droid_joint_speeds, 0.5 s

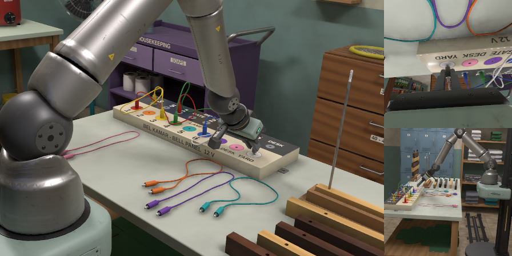R joints 7 42 7 112 8 -16 -12, 665 -15 71, 67 0 -74, 1 100 0, 11. Torso joints 510. Camera -323 -643 573, 70 60 -37, 67 -74 6

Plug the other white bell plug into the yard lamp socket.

[0.01, 0.08, 0.01, -0.02, -0.02, -0.05, 0.00, 1.00, -0.001]
